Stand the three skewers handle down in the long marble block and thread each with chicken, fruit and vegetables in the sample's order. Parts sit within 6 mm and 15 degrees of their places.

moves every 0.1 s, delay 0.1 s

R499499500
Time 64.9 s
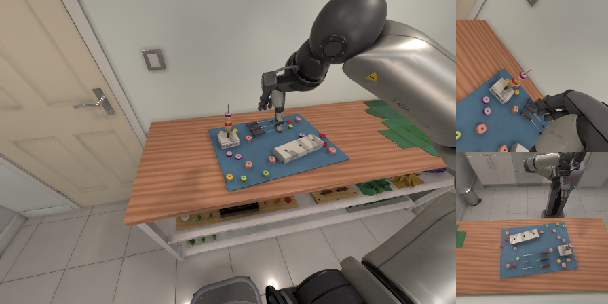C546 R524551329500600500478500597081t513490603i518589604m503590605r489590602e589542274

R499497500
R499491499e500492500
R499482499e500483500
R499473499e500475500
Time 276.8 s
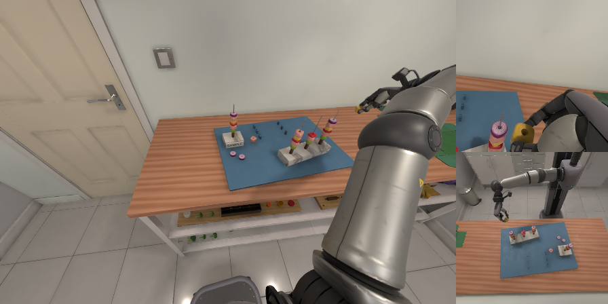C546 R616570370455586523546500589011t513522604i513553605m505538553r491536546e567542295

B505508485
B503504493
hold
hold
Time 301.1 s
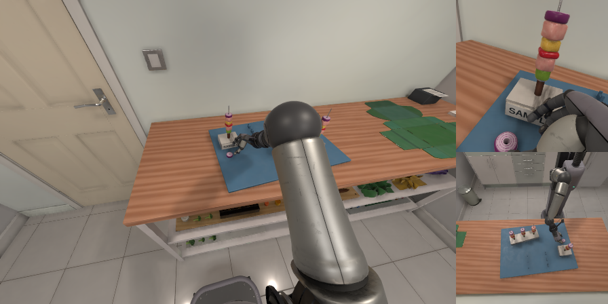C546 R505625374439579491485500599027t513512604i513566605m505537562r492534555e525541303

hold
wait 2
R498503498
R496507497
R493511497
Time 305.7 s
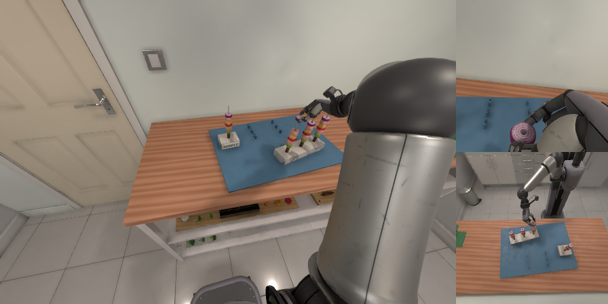C546 R567580371441579517527500596013t514521604i513557605m505537553r492536548e544521286

R499513500t501522493i503478492
R499518499t502525491i504476490
R499523499t502528489i504474489
R499525500t502529489i502472488
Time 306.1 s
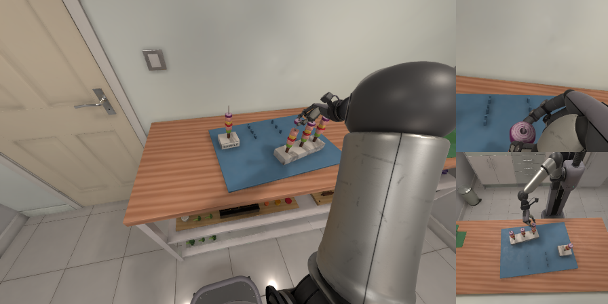C546 R567585371441579517527500596012t513522604i518556605m505537553r492536548e545523288

R499524500r499500499
R499520500t504528489
R499513499
R499507499t502523492i503479492
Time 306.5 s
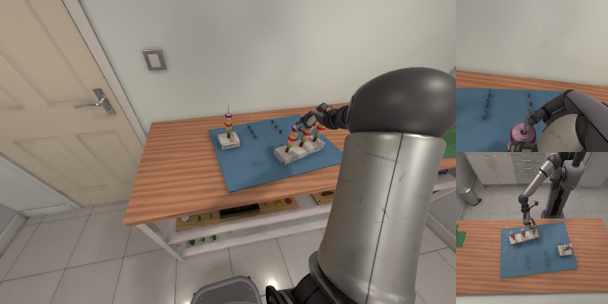C546 R567591371441579517527500596012t515522604i513555605m505537553r491536547e547524289

Rt499508498i501493498
Rt498499500i500501500
R499502500t498498500i501502500
Rt499497500i501503500
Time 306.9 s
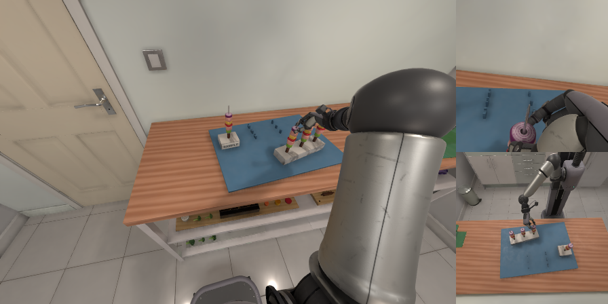C546 R567592371441579517527500596016t514519604i513558605m505537553r491536547e548524289

Rt499497500i501503500
Rt499494500i500507501m500499504r501499504
Rt499495500i499505500m500499506
Rt499497500i499503500m500499506r500499504
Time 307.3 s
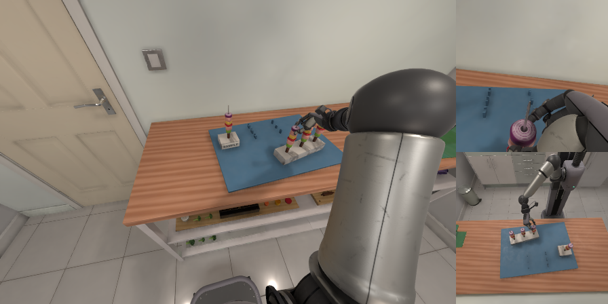C546 R567592371441579516527500596024t513514604i513564605m505536556r492535549e547524289

Rm500500505r500499505
R503494498m500500504
R509485496t500501500r500499504
R519472494t500492500i500509500e503497495
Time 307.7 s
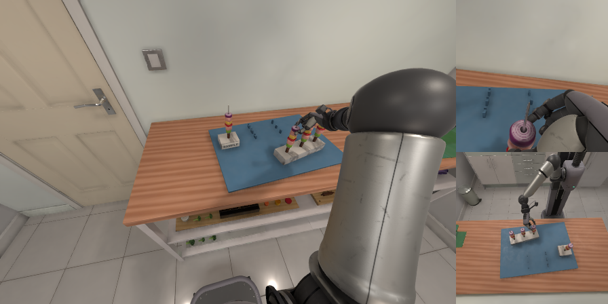C546 R568591370441579516527500596024t512513604i513564605m505536562r492534554e548524288

R528459491r500500501e507496493
R534452490e511496493
R536450489e515497492
R533456490e516499494
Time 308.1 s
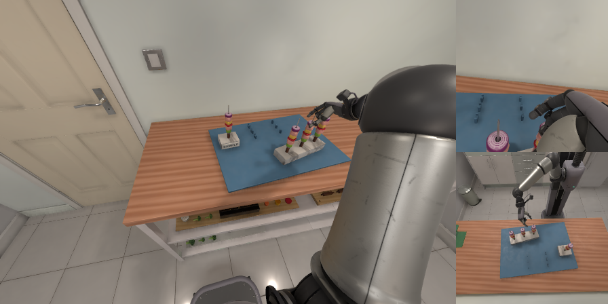C546 R580574367441579516527500596037t512506604i513573605m505536562r492534555e550522286

R526466491e514501496
R517477494
R508487496
hold
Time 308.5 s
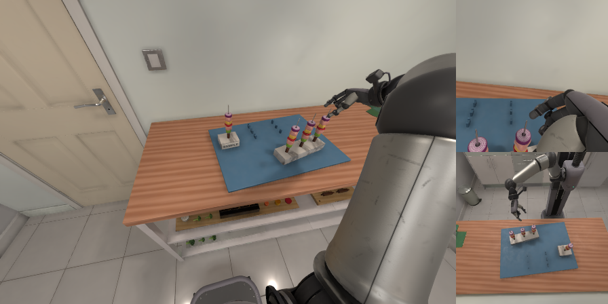C546 R586567365441579516527500596037t512505604i513573605m505536562r492534555e554522284

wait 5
R498500500
hold
hold
hold
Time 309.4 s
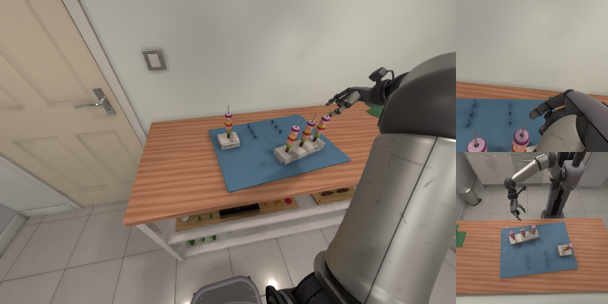C546 R586567365441579516527500596037t512505604i513573605m505536562r492534555e554522284

hold
hold
hold
hold
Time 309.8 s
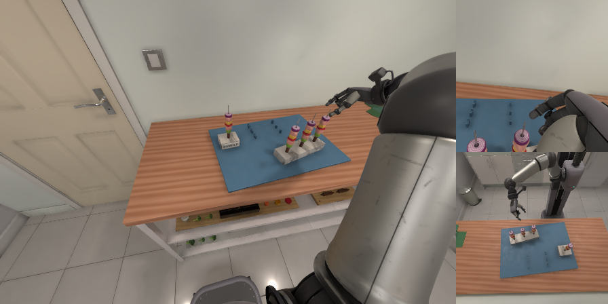C546 R586567365441579516527500596037t512505604i513573605m505536562r492534555e554522284

hold
hold
hold
hold
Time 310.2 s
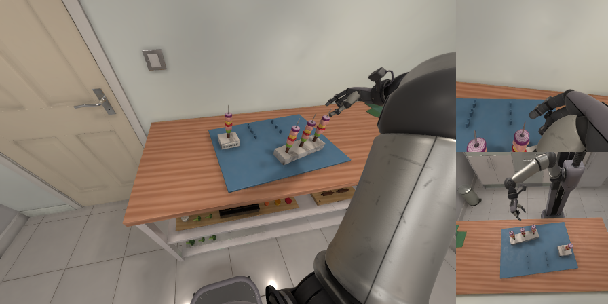C546 R586567365441579516527500596037t512505604i513573605m505536562r492534555e554522284

done
